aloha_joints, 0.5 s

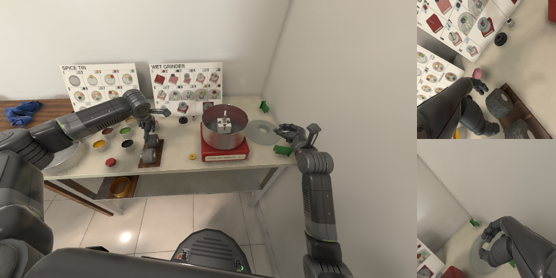R joints 10 14 1 117 9 -54 85, 554 -245 146, 72 58 -38, 62 -79 -4, 19, tips 15 30 124, 23 64 125, 6 64 125, -10 40 66, -21 39 59. L joints 75 55 -79 94 55 -83 46, 509 354 85, -30 20 -93, -94 -21 26, 75, tips 15 -2 124, 24 -92 125, 6 -91 125, -10 -40 66, -22 -40 60. Torso joints 308. Base. Head 7 47. Camera 85 11 576, 66 8 -75, 12 -99 0
[1.305, 0.956, -1.373, 1.639, 0.954, -1.455, 0.801, 0.78, 0.015, -0.002, 0.124, 0.024, -0.092, 0.125, 0.006, -0.091, 0.125, -0.010, -0.040, 0.066, -0.022, -0.040, 0.060, 0.178, 0.251, 0.015, 2.035, 0.150, -0.943, 1.487, 0.20, 0.015, 0.030, 0.124, 0.023, 0.064, 0.125, 0.006, 0.064, 0.125, -0.010, 0.040, 0.066, -0.021, 0.039, 0.059, 0.308, 0.000, 0.000, 0.000, 0.120, 0.819]

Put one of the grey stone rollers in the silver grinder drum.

[1.247, 0.941, -1.398, 1.609, 0.909, -1.384, 0.826, 0.78, 0.014, -0.002, 0.124, 0.024, -0.092, 0.125, 0.006, -0.091, 0.125, -0.010, -0.040, 0.066, -0.022, -0.040, 0.060, 0.179, 0.251, 0.015, 2.035, 0.150, -0.944, 1.487, 0.21, 0.015, 0.029, 0.124, 0.023, 0.064, 0.124, 0.006, 0.064, 0.125, -0.010, 0.040, 0.066, -0.021, 0.039, 0.059, 0.308, 0.000, 0.000, 0.000, 0.119, 0.819]
